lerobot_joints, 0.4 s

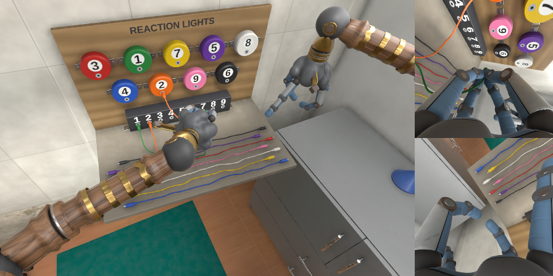R joints 58 84 -81 101 86 -100 31, 683 -361 234, 0 2 -100, 98 21 0, 19, tips 0 -19 163, 138 0 164, 0 19 163, -143 0 160. L joints 49 65 -98 124 15 -52 -78, 731 -29 217, 75 -50 -43, 64 41 65, 1, tips 0 11 179, 10 0 179, 0 -10 179, -11 0 179. Torso joints 395. Base. Camera 169 184 821, 60 -24 -77, -33 -94 4
{"right_j1.pos": 57.7, "right_j2.pos": 84.0, "right_j3.pos": -80.9, "right_j4.pos": 101.3, "right_j5.pos": 86.0, "right_j6.pos": -99.7, "right_j7.pos": 31.0, "right_grip.pos": 10, "right_thumb_x.pos": 0.0, "right_thumb_y.pos": -19.3, "right_thumb_z.pos": 162.8, "right_index_x.pos": 138.1, "right_index_y.pos": -0.1, "right_index_z.pos": 164.3, "right_middle_x.pos": 0.1, "right_middle_y.pos": 19.4, "right_middle_z.pos": 163.0, "right_ring_x.pos": -143.5, "right_ring_y.pos": 0.0, "right_ring_z.pos": 159.9, "left_j1.pos": 48.6, "left_j2.pos": 65.1, "left_j3.pos": -98.0, "left_j4.pos": 124.3, "left_j5.pos": 15.0, "left_j6.pos": -52.2, "left_j7.pos": -78.4, "left_grip.pos": 1, "left_thumb_x.pos": 0.0, "left_thumb_y.pos": 11.3, "left_thumb_z.pos": 179.1, "left_index_x.pos": 10.5, "left_index_y.pos": 0.0, "left_index_z.pos": 179.5, "left_middle_x.pos": -0.2, "left_middle_y.pos": -9.8, "left_middle_z.pos": 179.4, "left_ring_x.pos": -10.9, "left_ring_y.pos": 0.1, "left_ring_z.pos": 179.3, "t1.pos": 395.1, "forward.pos": 0.0, "left.pos": 0.0, "turn_left.pos": 0.0}

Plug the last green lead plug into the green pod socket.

{"right_j1.pos": 59.4, "right_j2.pos": 86.5, "right_j3.pos": -83.3, "right_j4.pos": 102.5, "right_j5.pos": 87.4, "right_j6.pos": -97.6, "right_j7.pos": 33.0, "right_grip.pos": 10, "right_thumb_x.pos": 0.0, "right_thumb_y.pos": -19.3, "right_thumb_z.pos": 162.9, "right_index_x.pos": 142.5, "right_index_y.pos": -0.1, "right_index_z.pos": 160.2, "right_middle_x.pos": 0.2, "right_middle_y.pos": 19.5, "right_middle_z.pos": 162.6, "right_ring_x.pos": -146.1, "right_ring_y.pos": 0.0, "right_ring_z.pos": 157.4, "left_j1.pos": 51.6, "left_j2.pos": 60.6, "left_j3.pos": -95.9, "left_j4.pos": 128.8, "left_j5.pos": 3.9, "left_j6.pos": -67.9, "left_j7.pos": -72.2, "left_grip.pos": 0, "left_thumb_x.pos": 0.0, "left_thumb_y.pos": 2.3, "left_thumb_z.pos": 174.3, "left_index_x.pos": -2.9, "left_index_y.pos": 0.4, "left_index_z.pos": 171.6, "left_middle_x.pos": -0.1, "left_middle_y.pos": 4.0, "left_middle_z.pos": 171.6, "left_ring_x.pos": 2.4, "left_ring_y.pos": 0.4, "left_ring_z.pos": 171.5, "t1.pos": 394.4, "forward.pos": -0.1, "left.pos": 0.0, "turn_left.pos": 0.0}
